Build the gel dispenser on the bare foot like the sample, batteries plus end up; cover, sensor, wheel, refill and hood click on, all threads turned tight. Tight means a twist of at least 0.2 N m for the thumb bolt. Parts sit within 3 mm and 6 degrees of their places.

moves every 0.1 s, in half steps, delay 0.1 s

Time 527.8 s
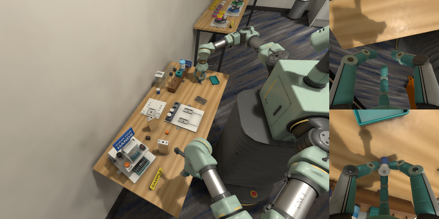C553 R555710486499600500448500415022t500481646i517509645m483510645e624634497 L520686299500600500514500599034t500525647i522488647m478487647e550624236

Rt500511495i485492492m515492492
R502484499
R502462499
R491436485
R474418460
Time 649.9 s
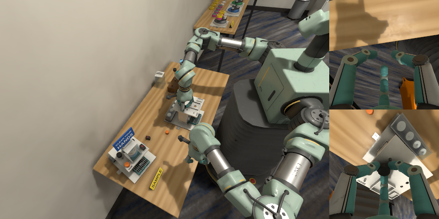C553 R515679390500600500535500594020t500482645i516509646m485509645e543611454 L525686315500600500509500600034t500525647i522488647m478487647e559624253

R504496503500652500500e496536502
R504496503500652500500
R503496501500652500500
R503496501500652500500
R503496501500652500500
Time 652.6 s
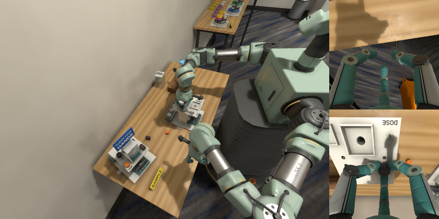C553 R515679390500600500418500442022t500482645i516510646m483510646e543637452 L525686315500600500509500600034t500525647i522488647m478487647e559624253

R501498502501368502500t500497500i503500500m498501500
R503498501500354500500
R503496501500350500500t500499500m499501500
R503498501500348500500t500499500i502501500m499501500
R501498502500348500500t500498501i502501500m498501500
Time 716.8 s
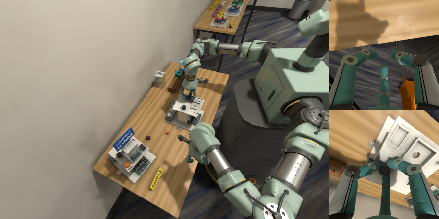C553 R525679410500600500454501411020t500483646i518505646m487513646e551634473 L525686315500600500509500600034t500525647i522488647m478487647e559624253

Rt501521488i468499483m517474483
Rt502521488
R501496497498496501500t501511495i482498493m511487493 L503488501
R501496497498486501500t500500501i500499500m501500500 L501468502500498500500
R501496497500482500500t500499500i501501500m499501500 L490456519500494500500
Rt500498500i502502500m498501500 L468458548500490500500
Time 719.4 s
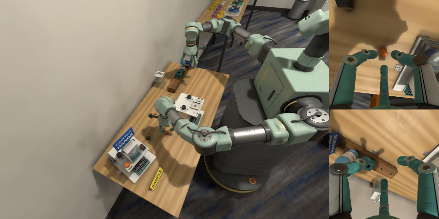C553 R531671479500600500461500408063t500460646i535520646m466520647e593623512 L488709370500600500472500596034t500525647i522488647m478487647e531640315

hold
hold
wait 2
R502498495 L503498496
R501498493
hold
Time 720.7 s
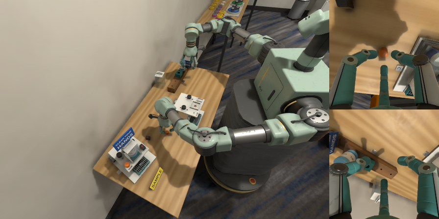C553 R531672479500600500461500408063t500460646i535520646m466520647e592623512 L488710370500600500472500596034t500525647i522488647m478487647e531640315

L500538496t500496500i496502500m504502500
L501526497t500495500i495503500m505503500
Lt500495500
L504504498t500495500i495503500m505503500
Lt500495500i495503500m505503500
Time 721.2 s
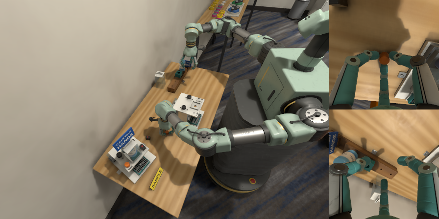C553 R531672479500600500461500408063t500460646i535520646m466520647e592623512 L488716370500600500472500596024t500520647i517490647m483490647e532644315

Lt500495500i495503500m505503500
Lt500499500i498501499m502501499
Lt500490495i486508492m514508492
Lt500480488i474515481m526515481
Lt500473483i467519473m533519473
L502492499i468518474m532518474
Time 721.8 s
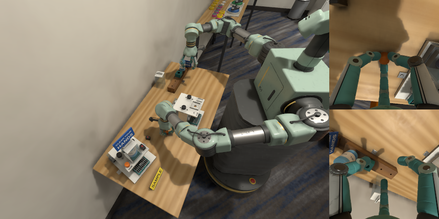C553 R531672479500600500461500408063t500460646i535520646m466520647e592623512 L488716370500600500472500596017t500516646i514492646m486492646e532644315

L502474499t500476485m531519475
L504446498500496500500i469517475
L506406499500490500500
L516372501500484500500
L545356508500478500500e495426473
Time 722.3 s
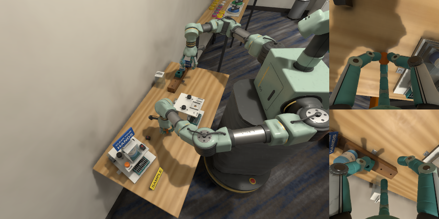C553 R531672479500600500461500408063t500460646i535520646m466520647e592623512 L488709370500600500471500596015t500515645i513493646m486492646e531640314

L580356519500472500500
L611368528500470500500
L629376532500468500500
L639384534500468500500
L641392533499468498500
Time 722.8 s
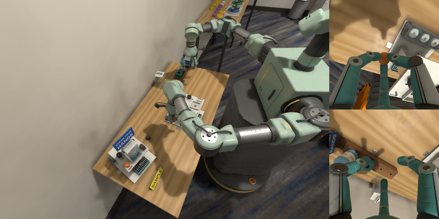C553 R531672479500600500461500408063t500460646i535520646m466520647e592623512 L503682374499600500454500589015t500515645i513492646m486492646e530625308

L630426529499470498500
L612468525501474497500e497508524
L576512517501482497500
L542538507501490497500
L517536502
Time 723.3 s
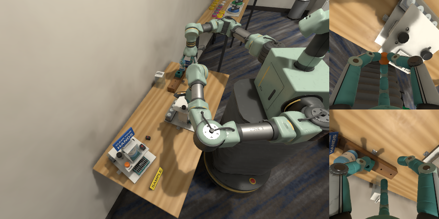C553 R531672479500600500461500408063t500460646i535520646m466520647e592623512 L527669380500600500437500578015t500515645i513492646m486492646e530621310

L506522499500498500500
hold
hold
hold
hold
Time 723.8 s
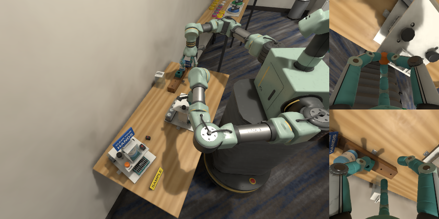C553 R531672479500600500461500408063t500460646i535520646m466520647e592623512 L529674380500600500436500576015t500515645i513492646m486492646e530625311

L501502497
L501508497
L501510497
L501510497
L502508499
L502510499
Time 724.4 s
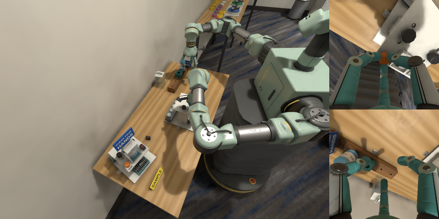C553 R531672479500600500461500408063t500460646i535520646m466520647e592623512 L529676380500600500436500576015t500515645i513492646m486492646e530627311

Li468516475
hold
hold
hold
L503504496
L503508496
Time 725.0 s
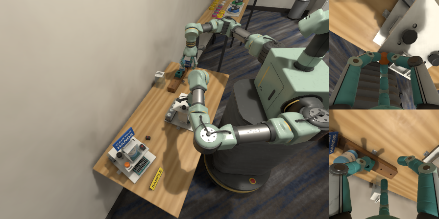C553 R531672479500600500461500408063t500460646i535520646m466520647e592623512 L529677381500600500436500576015t500515645i513492646m486492646e530628311

hold
hold
L502502499
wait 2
L502510499
L502520499
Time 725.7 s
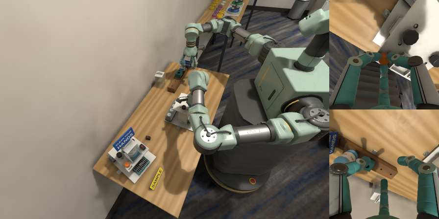C553 R531672479500600500461500408063t500460646i535520646m466520647e592623512 L529678380500600500436500576015t500515645i513492646m486492646e530628311

L504528498
L503534496
L503534496i469519475
hold
L503518496
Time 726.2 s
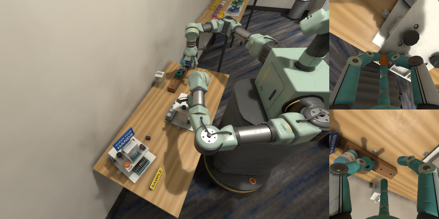C553 R532672478500600500461500408063t500460646i535520646m466520647e592623512 L529679380499600501436499576016t500515645i514492645m486492645e530629311

L502506499
L502504499
L502504499
hold
hold
L504502498t500481490i475514483m525514483
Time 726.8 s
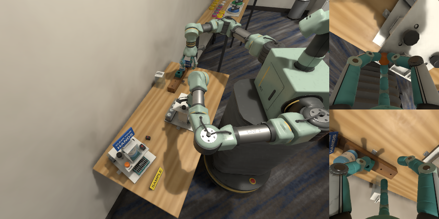C553 R531672479500600500461500408063t500460646i535520646m466520647e592623512 L529679380500600500435500576015t500515645i513492645m486492645e530628311

L504500498t500493497i491505496m509505496
L502498499t500501500i501500500m499500500
L502492499t500502500i501499500m498499500
L504474498500502500500t500503500i502499500m498499500
L498452496500506500500t500499499i499501499m501501499
L479432490499524498500t500504500i504498500m496498500
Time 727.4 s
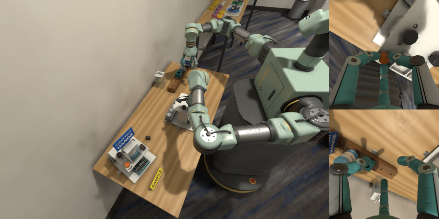C553 R531672479500600500461500408063t500460646i535520646m466520647e592623512 L529677380500600500436500577021t500518645i516491646m484490646e530628311

L454428485496544497500t500505500i506497500m495497500
L426454475494568497500t500507501i506496501m494497501e503436501
L404488471491584496500m496498501e503452505
L392516466489594497500t500503501e502466512
L387528464488598499500i501499500e501474520
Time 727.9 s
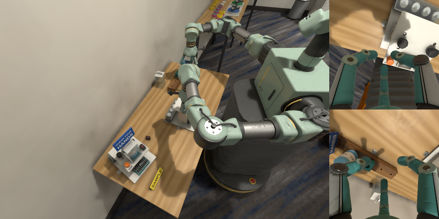C553 R531672479500600500461500408063t500460646i535520646m466520647e592623512 L517669377502600496470505595033t500525646i521488646m478488646e530616311

L387532464489600501500e499484525
L387532464488602504500e499492528
L389532463488602504500e498498530
L389534463489602506500e497508529
L388534461490602507500
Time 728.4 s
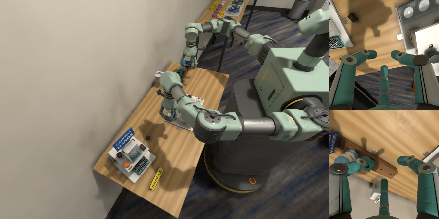C553 R531672479500600500461500408063t500460646i535520646m466520647e592623512 L493675370495599488538513592035t500526646i522487646m478487647e530612315

L388534461491602509500
L389536463491602509500
L393540463492602511500
L403554465495602512500
L416570469497600513500
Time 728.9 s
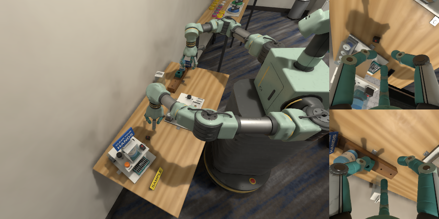C553 R531672479500600500461500408063t500460646i535520646m466520647e592623512 L469683363482598491587520544035t500526646i522487646m478487647e530616319

L443596478497590513500
L468610485499576512500
L489602492499552507500
L499580494500532504500
L503548496
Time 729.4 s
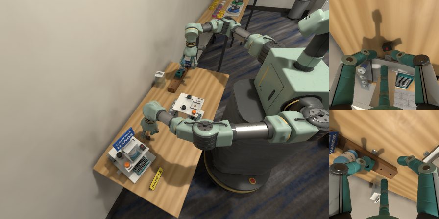C553 R531672479500600500461500408063t500460646i535520646m466520647e592623512 L459703360474596502596526493035t500526646i522487646m478487647e530629317

L504524498
hold
hold
hold
hold
L503512496501510502500
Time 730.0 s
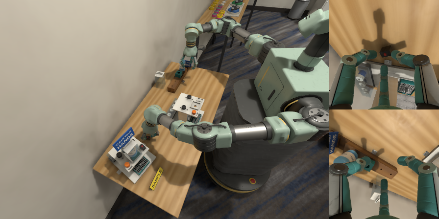C553 R531672479500600500461500408063t500460646i535520646m466520647e593623512 L459708360473596503596527488035t500526646i522487646m478487647e530633317

L502526495501518502500
L503540494501518502500
L502540495500512500500t500497500i497502500m504502500
L503530496500506500500t500489500i490506500m510506500
Lt500489500m510506500
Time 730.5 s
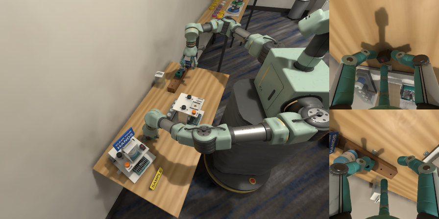C553 R531672479500600500461500408063t500460646i535520646m466520647e592623512 L459714360473596506594528480032t500524646i521488646m479488647e530637316

L504502498t500499500i499501500m502501499
Lt500497498i494504497m507504496
Lt500492495i488507492m513507492
L504494498t500488494i484509491m516509491
L504474498
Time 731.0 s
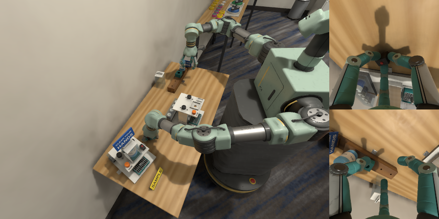C553 R531672479500600500461500408063t500460646i535520646m466520647e592623512 L459715360473596506594528479018t500517645i515492645m486492645e531639317

L504446498500502500500
L504404498i486507493
L509368500501504502500e495428473
L525344509500506500500
L549340520500508500500
